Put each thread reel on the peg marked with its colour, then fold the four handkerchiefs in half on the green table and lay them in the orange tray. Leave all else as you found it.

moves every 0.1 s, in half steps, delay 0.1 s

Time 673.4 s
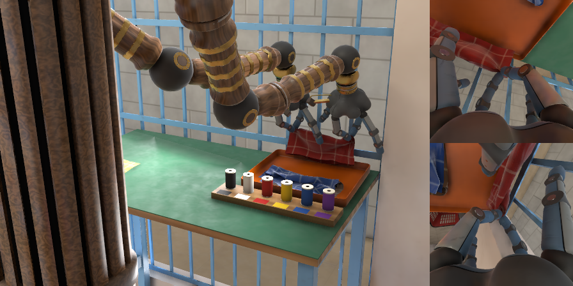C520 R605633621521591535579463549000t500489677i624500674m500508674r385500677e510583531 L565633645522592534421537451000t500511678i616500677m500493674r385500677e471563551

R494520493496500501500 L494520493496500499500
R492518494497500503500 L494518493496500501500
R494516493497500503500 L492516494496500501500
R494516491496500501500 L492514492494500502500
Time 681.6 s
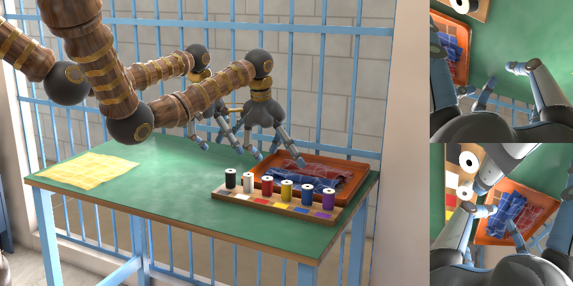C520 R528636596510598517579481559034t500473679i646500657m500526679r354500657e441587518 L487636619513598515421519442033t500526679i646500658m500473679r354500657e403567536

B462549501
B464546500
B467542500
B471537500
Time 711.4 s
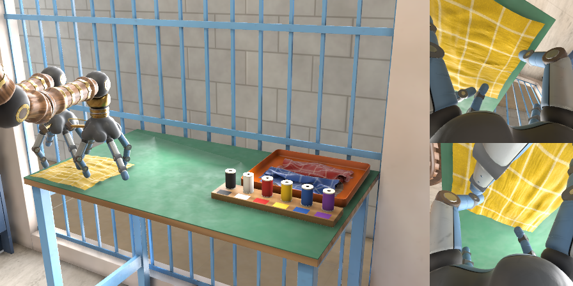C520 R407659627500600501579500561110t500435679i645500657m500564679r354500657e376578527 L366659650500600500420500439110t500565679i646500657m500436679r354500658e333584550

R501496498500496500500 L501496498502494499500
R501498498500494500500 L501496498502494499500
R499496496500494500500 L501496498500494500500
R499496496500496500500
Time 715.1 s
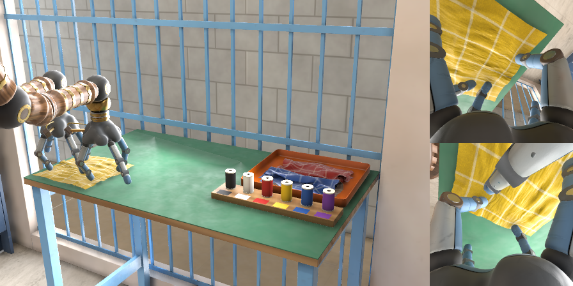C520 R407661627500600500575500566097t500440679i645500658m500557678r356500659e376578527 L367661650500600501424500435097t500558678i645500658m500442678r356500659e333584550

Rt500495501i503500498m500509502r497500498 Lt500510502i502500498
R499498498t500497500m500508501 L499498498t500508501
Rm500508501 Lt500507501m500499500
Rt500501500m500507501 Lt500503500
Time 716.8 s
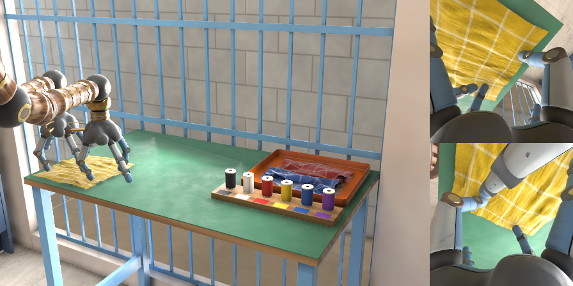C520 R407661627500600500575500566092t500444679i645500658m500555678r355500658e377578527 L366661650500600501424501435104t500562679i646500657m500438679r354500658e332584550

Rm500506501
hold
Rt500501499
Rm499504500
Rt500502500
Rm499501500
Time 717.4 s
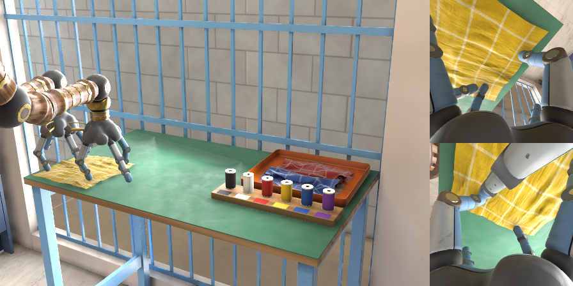C520 R407661627500600500575500566097t500442679i646500658m500559679r355500658e376578527 L366661650500600501424501435104t500562679i646500657m500438679r354500658e332584550

R501500496t500501500m500498500
Rt500509498i497500503m500486497r504500503
Rt500517495i494500505m500475493r508500506
R501500496t500519495i492500506m500473492r508500506 Lm499501500
Rt500495502i503500498m500508503r495500496
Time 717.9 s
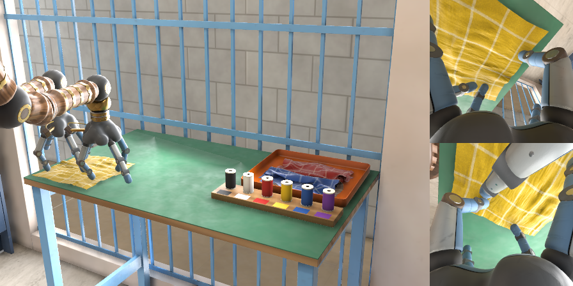C520 R407661627500600500575500566060t500458675i640500662m500537673r361500663e377578527 L366661650500600501424501435104t500562679i646500657m500438679r354500658e332584550

Rt500487504m500519506r493500495
Rr494500495
Rt500493502 L499500498
Rm500507501
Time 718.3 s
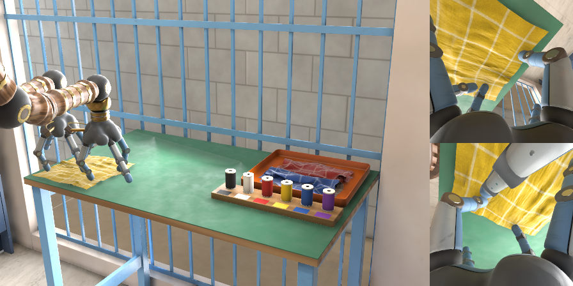C520 R407661627500600500575500566087t500446679i645500659m500552678r355500658e377578527 L366661650500600501424501435103t500562679i646500657m500438679r354500658e332584550

R499500498
Rt500497500m500506501
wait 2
Rm500505501
hold
Rt500502500m500498500
Rt500509498i498500501m500488497r505500504 L499498498
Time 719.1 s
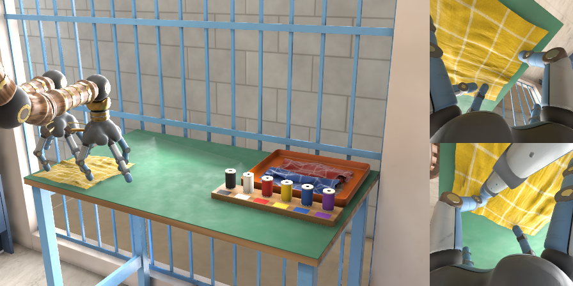C520 R407661627500600500575499566092t500444679i645500659m500555678r354500658e376578527 L366661650500600501424501435103t500562679i646500657m500438679r354500658e332584550

Rt500516496i494500505m500478494r508500506
Rt500516495i492500507m500477493r508500506
Rt500493502i503500497m500509503r495500497
Ri505500495
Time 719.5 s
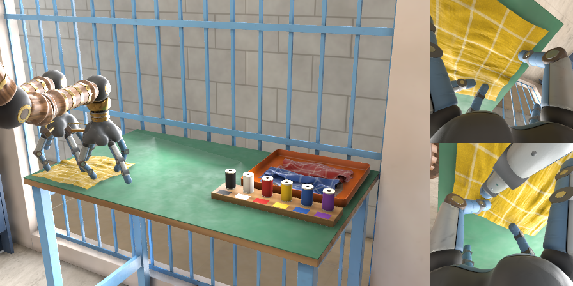C520 R407662627500600500575500566055t500460675i637500666m500534673r362500663e377578527 L366661650500600501424501435103t500562679i646500657m500439679r354500658e332584550

Ri508500493m500517505r494500496
Ri506500495r498500498
Rm500505501 Lm500499500
R499498498t500500501m500503501
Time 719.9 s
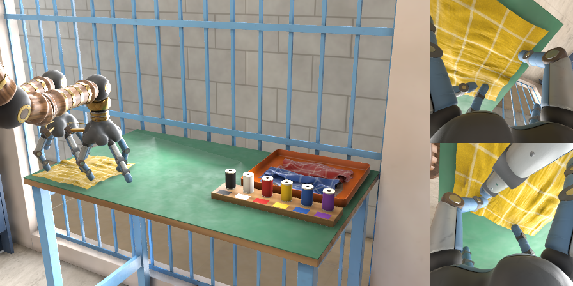C520 R407661627500600500575500566084t500447678i645500658m500551678r355500658e377578527 L366661650500600501424501435103t500562679i646500657m500438679r354500658e332584550

Rt500502500m500498500
Rt500506498i495500504m500491498r503500503
Rt500514496i493500506m500481495r505500505
Rt500517495i492500506m500475492r508500506
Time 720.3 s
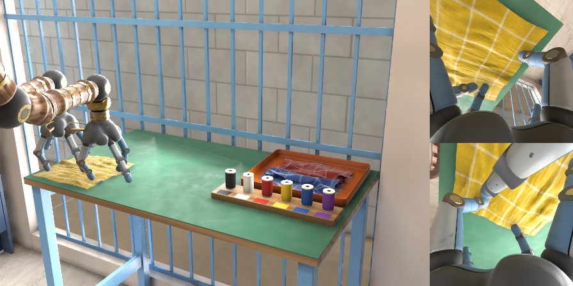C520 R407661627500600500575500566062t500457676i641500662m500538675r358500661e376578527 L366661650500600501424501435103t500562679i646500657m500438679r354500658e332584550

Rt500496502i504500497m500507502r497500498
hold
Ri506500495m500517505
Rt500497501
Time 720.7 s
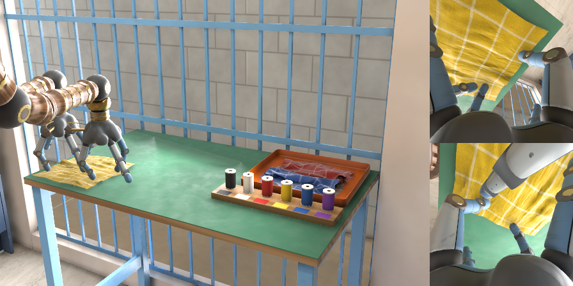C520 R407661627500600500575500566076t500452678i645500658m500547678r355500659e376578527 L366661650500600501424501435104t500562679i646500657m500438679r354500658e332584550

hold
Rt500500501m500500501
Rt500503499m500496499r499500499
Rt500508498i499500501m500488497r502500502
Rt500516494i495500504m500478492r505500504
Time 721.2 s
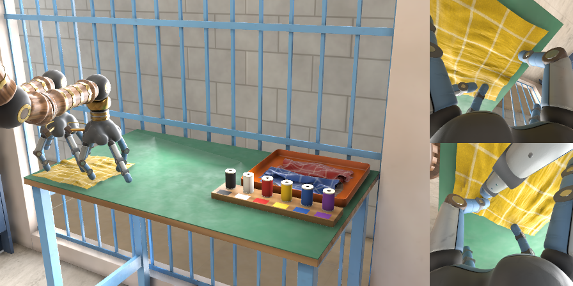C520 R407661627500600500575500566070t500455678i644500660m500544677r357500660e377578527 L366661650500600501424501435103t500562679i646500657m500438679r354500658e332584550

Rt500517494i492500507m500476491r508500506
Rt500494503i504500496m500509504r495500496
Rm500517507
Rr488500489
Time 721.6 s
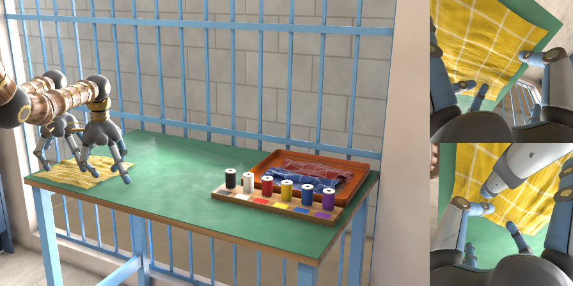C520 R407661627500600500575500566062t500458678i643500660m500539677r360500663e376578527 L366661650500600501424501435104t500562679i646500657m500438679r354500658e332584550

Rr495500496
Rr495500496
Rt500498500m500502500
Rt500497500r498500498 Lm500499501
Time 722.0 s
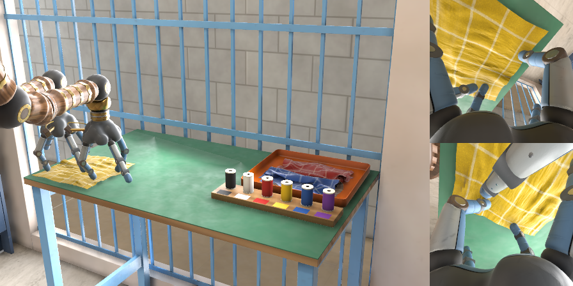C520 R407661627500600500575500566071t500454679i646500657m500545678r355500659e377578527 L366661650500600501424501435103t500562679i646500657m500438679r354500658e332584550

Rm500502501
Rm500502501
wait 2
Rt500500501m500502501
Rt500498501m500504501 Lt500501500m500498500
L499498496
R499498498m500504500 L499496498
R499494498m500504500 L499494498
R499490498 L499490498
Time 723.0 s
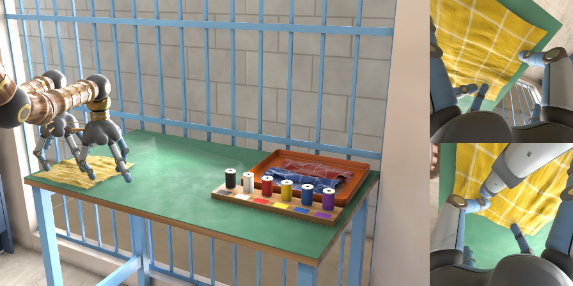C520 R407661627500600500575500566078t500452679i646500657m500549679r356500659e376578527 L366661650500600501424501435106t500562679i646500657m500437679r354500658e332584550

R499488496t500501500m500499500 L499488498
R499488496t500502500m500499500r498500498 L501486498t500499500m500502499
R501492498t500504499i500500501m500497499 L501490498t500498500m500505499
R501494498500502500500t500502500m500499500 L500496500t500500501m500501500
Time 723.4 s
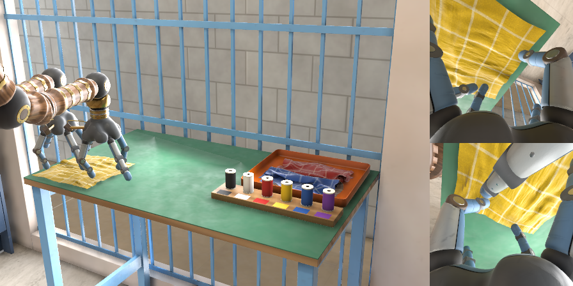C520 R407659627500600500575500566075t500454679i646500657m500548679r356500660e376578527 L366659650500600501424501435103t500561679i646500657m500439679r354500658e333584550

R499496498t500502499m500498499 L498498501t500499500m500501500
R499498498500502500500t500506498i497500502m500492498r499500499 L498498501500502500500t500490498i497500503m500513498r504500503
R500496500500502500500t500501500i501500499m500497500r497500497 L500496500t500496500i501500500m500503500r500500499
R499496498500502500500t500503499i501500499m500496499r498500498 L500496500t500496500m500504500r499500499
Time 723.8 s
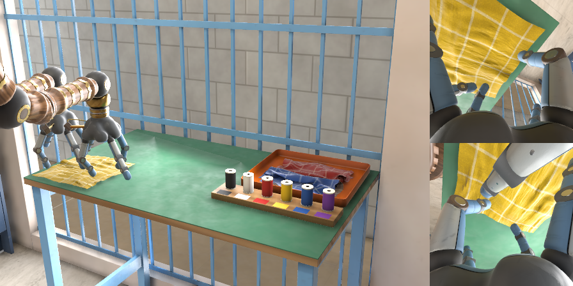C520 R407658627500600500577500564065t500458678i642500661m500543678r357500661e376578527 L366659651500600501424500435089t500555678i645500658m500447678r357500659e333584551

R501498498500502500500t500498501i504500496m500502501r497500497 L501498502t500500501i501500499m500499501
R501498498500502500500t500501500i503500497m500498500 L501498502500502500500t500493499i498500501m500510498r501500502
R499496498500502500500t500506498i501500499m500491497r499500499 Lt500498500i501500499m500502500r500500501
R499496498500502500500t500502501i504500496m500499501r496500496 L498498501t500496500i502500498m500504500
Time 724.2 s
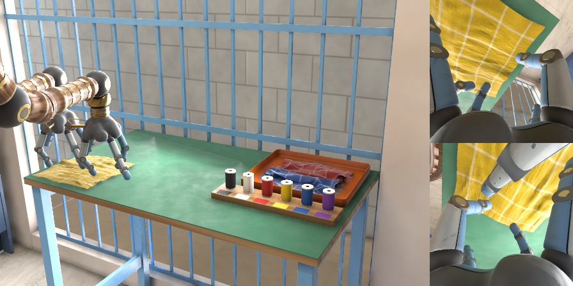C520 R407658628500600500577500563065t500458678i642500661m500543678r358500661e376578527 L366659651500600501423500436082t500552678i642500661m500450678r355500658e333583552

Rt500501500i504500496m500499500r496500496 L498498501t500497500m500502501
R501498498500502500500t500497501m500504502 L500498500t500496501m500503501r499500499
Rt500501500m500500501 L500498500500502500500t500496501m500504501
R499496498502502499500t500506498i503500498m500493498r497500497 L500498500t500496500m500504500
